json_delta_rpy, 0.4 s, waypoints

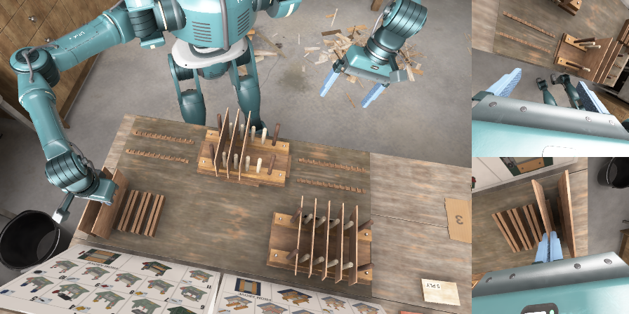R 495 -452 108, -1 0 -100, -49 -87 0, 2. L 489 211 275, 9 -33 -94, -39 -88 27, 110. Base. Camera 841 -198 874, -42 14 -90, 32 95 0

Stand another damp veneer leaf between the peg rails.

{"right": {"position": {"x": 0.3, "y": -0.1, "z": 16.0}, "grip": 0.00}, "left": {"position": {"x": 0.0, "y": -0.2, "z": -0.1}}, "base": {"forward": 0.0, "left": 0.1, "turn_left": 0.0}}
